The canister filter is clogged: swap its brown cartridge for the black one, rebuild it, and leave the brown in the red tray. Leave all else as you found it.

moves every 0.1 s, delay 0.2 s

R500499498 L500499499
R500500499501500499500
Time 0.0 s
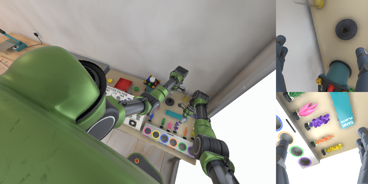C555 R592705331500600500570500571126t500425646i512574647m488574647e576623265 L588692392534588534438548438126t500575645i512426647m488426647e519630323 E544555

R502501500503499497500
R504502501508497494500
R507503502513495490500 L499498498
R509500500518493485500 L499498496500498500500
R511494496523492480500 L499499492499496499500
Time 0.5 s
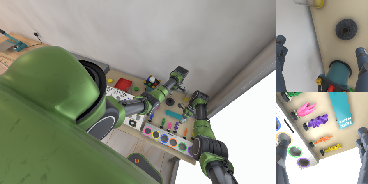C555 R593705332503600504569495572126t500425646i512574647m488574647e574628261 L588693393534588534438548437126t500575645i512426647m488426647e519630323 E544555

R511484488527491477500 L500500484498490498500
R511474479529490475500 L499502475496483498500
R511464472529488474500 L498502463494475497500
R512457466528486473500 L496502452492468497500
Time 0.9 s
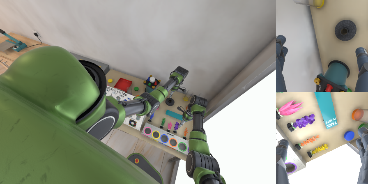C555 R597704332520595525560468573126t500425646i512574647m488574647e569639248 L588692391533588534441548435126t500575645i512426647m488426647e518631321 E544555

R514455465527485472500 L494501442489463497500
R516457467526483472500 L492498436487461497500
R519463473525482472500 L490495433486460497500
R520470481525481472500 L488493432484460497500
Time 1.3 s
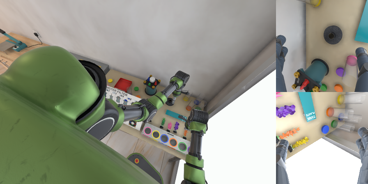C555 R601692324538574555536433565126t500425646i512574647m488574647e560651223 L586693379525590537466543417126t500575645i512426647m488426647e515637314 E544555

R521476487525482473500 L487491431483461498500
R520479491526483473500 L485489431481462499500
R518481491526485475500 L484488433480464500500
R515481489526487476500 L482487437480466501500
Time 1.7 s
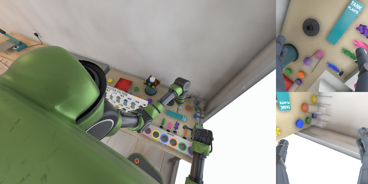C555 R607681318542543580501412547126t500425646i512574647m488574647e553654202 L583692358513595530507529405126t500575645i512426647m488426647e507644304 E544555

R512482487523490479500 L483487445481471502500
R509483486520493482500 L485488453484476502500
R506485487515496487500 L488490464487482502500
R504489490511498491500 L491493475490487502500
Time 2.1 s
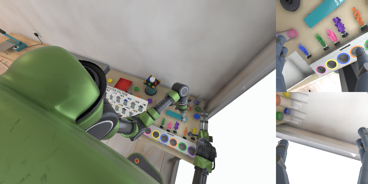C555 R613675315536509593471407520126t500425646i512574647m488574647e548654191 L577688337504599513542510410126t500575645i512426647m488426647e499649296 E544555

R502493493507499494500 L495496485
L497498492
hold
hold
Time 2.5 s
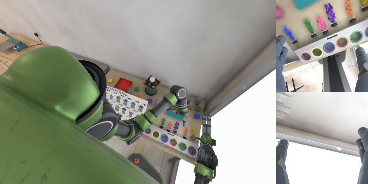C555 R614671312532492594459409506126t500425646i512574647m488574647e545653187 L574685328500600501557501418126t500575645i512426647m488426647e496651293 E544555

hold
hold
hold
R498499499
L499499499
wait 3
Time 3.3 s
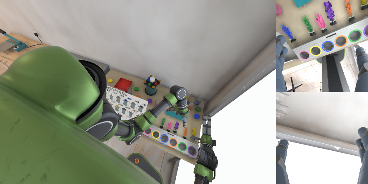C555 R614670312532490594458410505126t500425646i512574647m488574647e544653186 L574685327500600500558500418126t500575645i512426647m488426647e495651293 E544555

B501500501
B505502507
L499499500 B512506517
B520511530
B529515542
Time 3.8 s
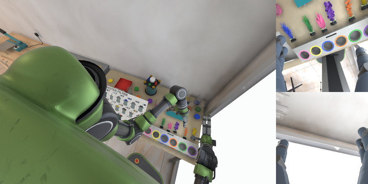C555 R614670312532490594458410505126t500425646i512574647m488574647e545653189 L574685327500600500558500418126t500575645i512426647m488426647e495651295 E544555

B536519552
B542522561
B547526569
B551528575
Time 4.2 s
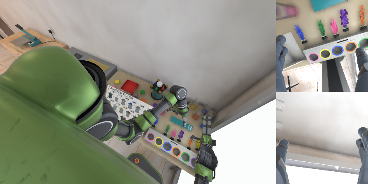C555 R614670312532490594458410505126t500425646i512574647m488574647e545653188 L574685328500600500558500418126t500575645i512426647m488426647e496651295 E544555

B553530579
B554531582
B555531582
B554531581
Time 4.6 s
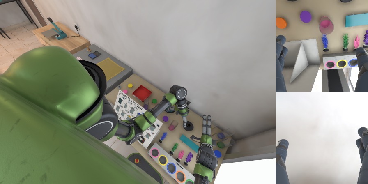C555 R614670312532490594458409505126t500425646i512574647m488574647e544653187 L574685327500600500558500418126t500575645i512426647m488426647e495651294 E544555

B552529577
B548527572
B543523565
B538521556
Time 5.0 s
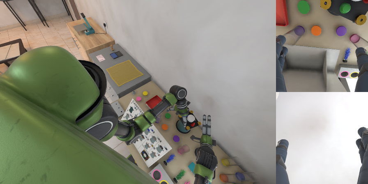C555 R614670311532490594458410505126t500425646i512574647m488574647e545653189 L574685326500600500558500418126t500575645i512426647m488426647e494651295 E544555

B532517546
B524512535
B515507524
B507503511
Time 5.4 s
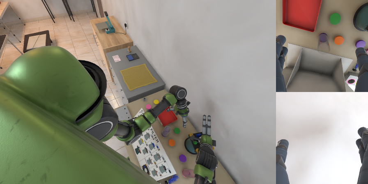C555 R614670311532490594458410505126t500425646i512574647m488574647e544653186 L573685326500600500558500418126t500575645i512426647m488426647e494651293 E544555

hold
hold
R500499498
hold
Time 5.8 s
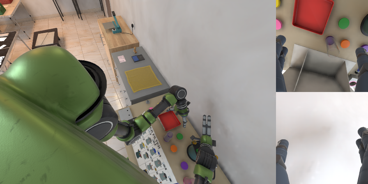C555 R614670311532490594458410505126t500425646i512574647m488574647e544653185 L573685326500600500558500418126t500575645i512426647m488426647e495651292 E544555

hold
hold
hold
hold
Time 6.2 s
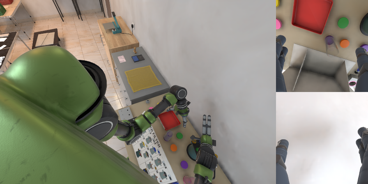C555 R614670312532490594458410505126t500425646i512574647m488574647e544653187 L574685327500600500558500418126t500575645i512426647m488426647e496651293 E544555

hold
hold
hold
hold
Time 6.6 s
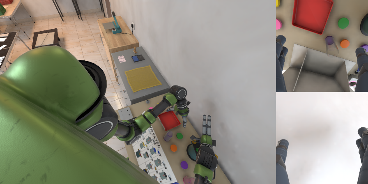C555 R614670312532490594458410505126t500425646i512574647m488574647e544653186 L574685327500600500558500418126t500575645i512426647m488426647e495651293 E544555

R500498495502500496500
R501496490503499492500
R503495482506500485500
R505494477509501479500
